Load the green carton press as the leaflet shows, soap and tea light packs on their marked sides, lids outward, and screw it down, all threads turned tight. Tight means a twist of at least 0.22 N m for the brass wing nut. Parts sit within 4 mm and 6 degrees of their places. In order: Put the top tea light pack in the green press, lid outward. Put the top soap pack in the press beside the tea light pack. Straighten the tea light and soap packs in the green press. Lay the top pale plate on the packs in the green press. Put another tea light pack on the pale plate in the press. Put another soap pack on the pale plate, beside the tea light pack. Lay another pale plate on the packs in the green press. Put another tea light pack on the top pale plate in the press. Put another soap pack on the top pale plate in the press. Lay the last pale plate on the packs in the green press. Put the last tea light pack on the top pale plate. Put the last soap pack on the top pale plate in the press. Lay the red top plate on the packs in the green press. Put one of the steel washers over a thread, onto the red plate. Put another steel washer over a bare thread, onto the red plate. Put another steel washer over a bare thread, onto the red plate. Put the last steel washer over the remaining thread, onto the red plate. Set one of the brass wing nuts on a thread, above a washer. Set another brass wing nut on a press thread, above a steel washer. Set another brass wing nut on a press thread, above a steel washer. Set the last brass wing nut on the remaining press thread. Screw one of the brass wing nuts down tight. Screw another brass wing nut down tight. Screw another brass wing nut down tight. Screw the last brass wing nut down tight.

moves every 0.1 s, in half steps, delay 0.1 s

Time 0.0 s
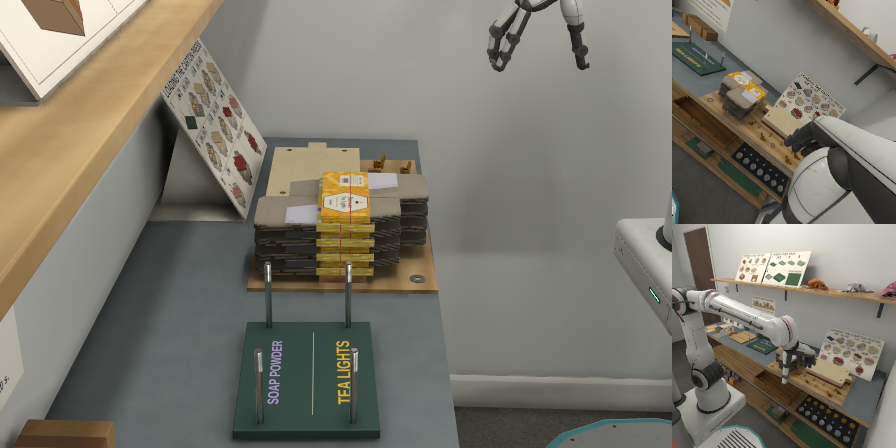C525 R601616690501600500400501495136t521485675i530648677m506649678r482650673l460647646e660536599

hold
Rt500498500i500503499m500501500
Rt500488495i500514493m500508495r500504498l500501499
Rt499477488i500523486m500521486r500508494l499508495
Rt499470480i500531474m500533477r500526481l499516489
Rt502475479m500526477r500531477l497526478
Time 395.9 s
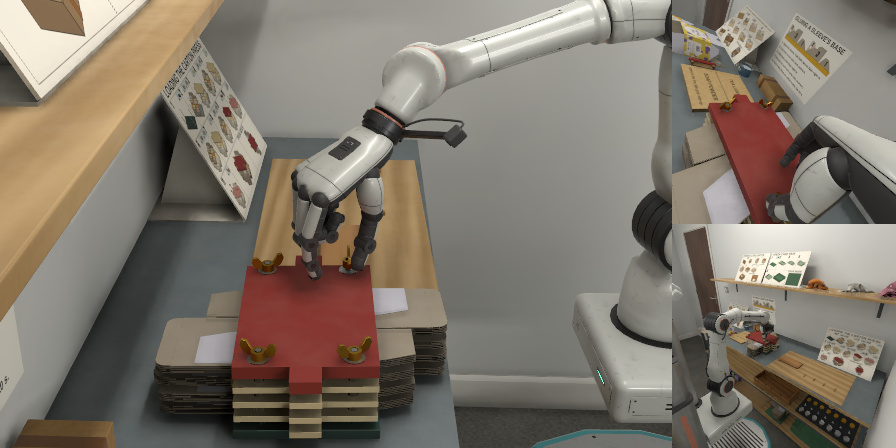C525 R499651546495600497416494446031t523529677i522600678m509562606r486557594l470556585e627570590

R465498523t500505499
R478498536t499505500
R492498543t497504500
R513498542t496502500
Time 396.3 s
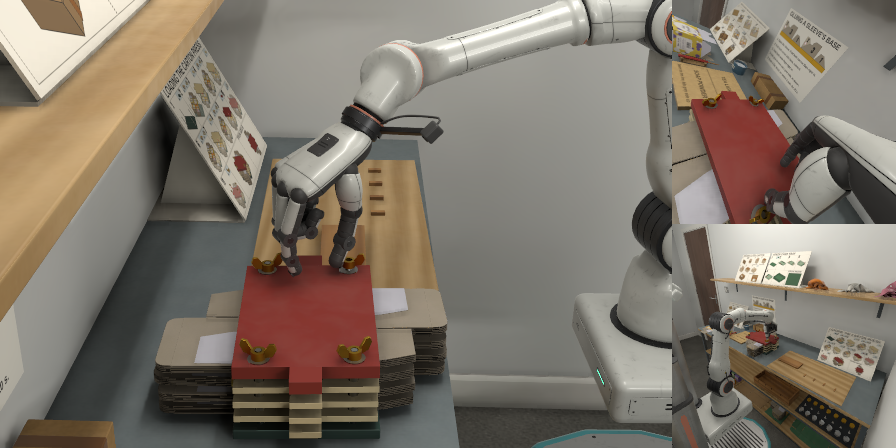C525 R494651552495600496416494446024t526536676i522600678m509562606r486557594l470556585e623571591

R530500536t494499500
R540500521t495496500
R546502503t497494501
R541500481t499493501
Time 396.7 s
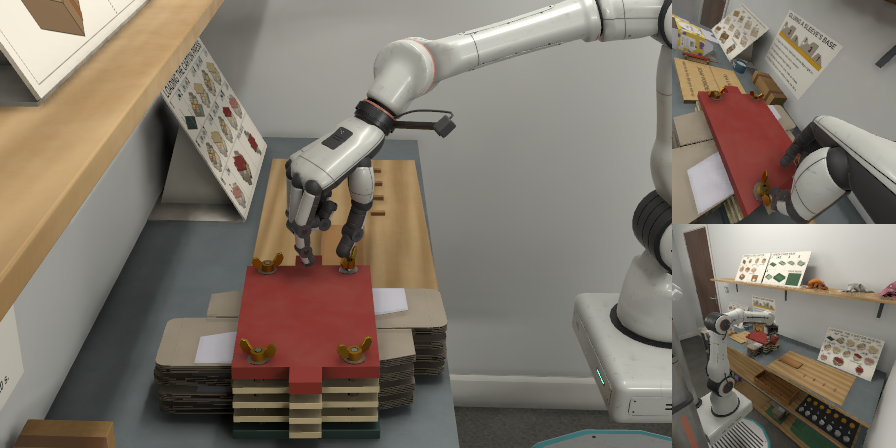C525 R500651556494600496416493446022t519538676i522600678m509562606r486557594l470556585e629570592

R528498466t501494501
R510498458t502496500
R491500457t504498500
R473500468t505501500
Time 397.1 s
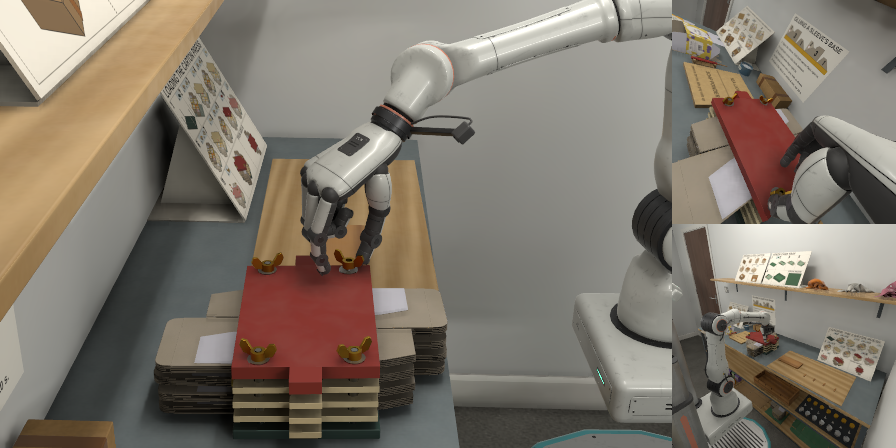C525 R503652548495600496416493446032t518528677i522600678m509562606r486557594l470556585e632570591

R463500483t505504500
R457498503t503506500
R462498520t501507499
R476498537t498506499
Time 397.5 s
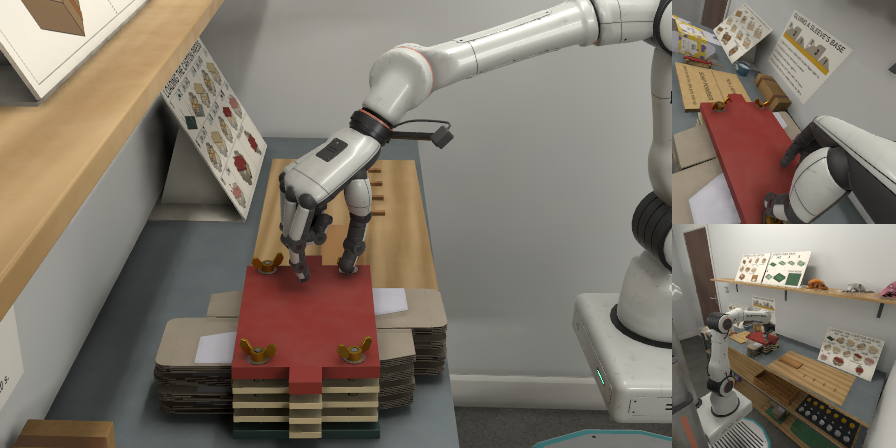C525 R496652547495600497416494446030t525530677i522600678m509562606r486557594l470556585e625571590

R492498543t497504499
R511498545t496502500
R528500538t495500500
R541500523t495497501
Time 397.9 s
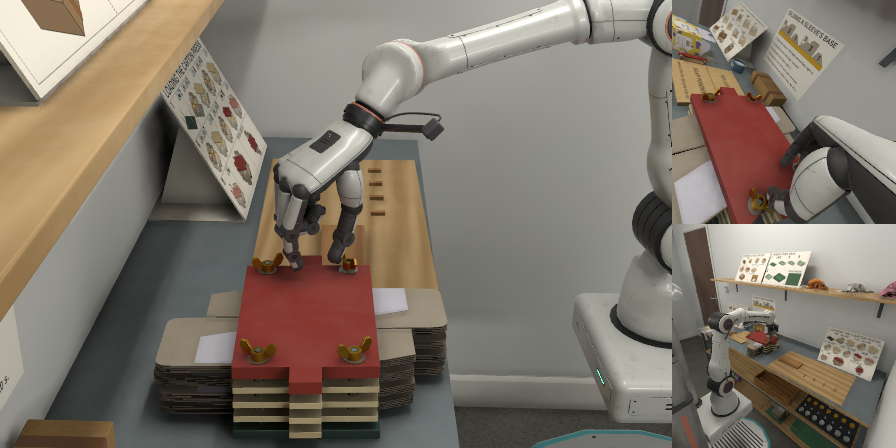C525 R496652556494600496416493446021t523539676i522600678m509562606r486557594l470556585e626570591

R546500503t496495501
R541500481t499494501
R529500468t501494501
R512500458
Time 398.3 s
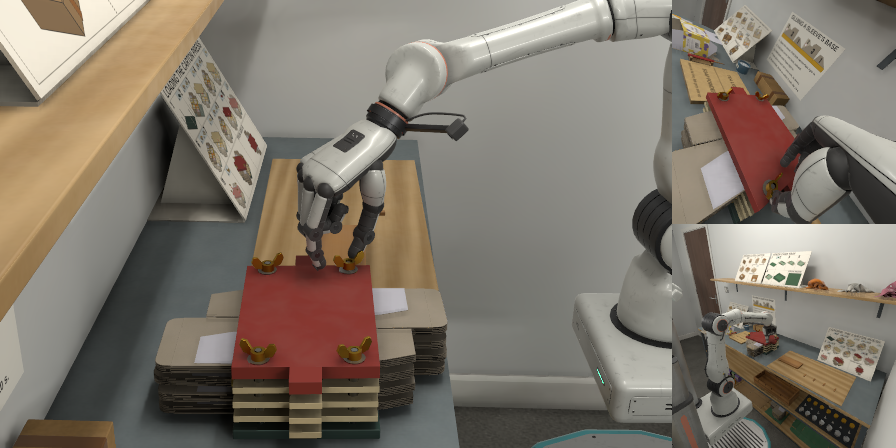C525 R503652554494600496416493446026t517534676i522600678m509562606r486557594l470556585e632570592

R494498458t504498500
R475498465t505501500
R462498481t505503499
R457500501t504505499
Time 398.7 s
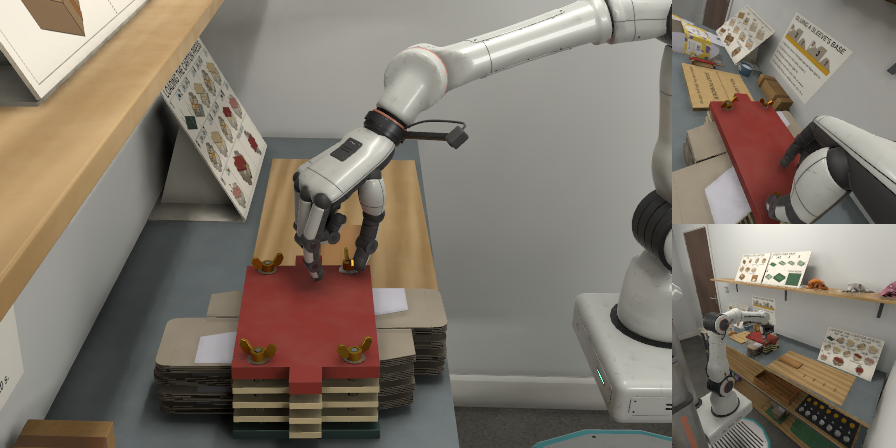C525 R499652546495600497416494446033t522527677i522600678m509562606r486557594l470556585e628570590

R462498520t502506499
R476498535t499506499
R490498544t497505500
R509498545t495504500
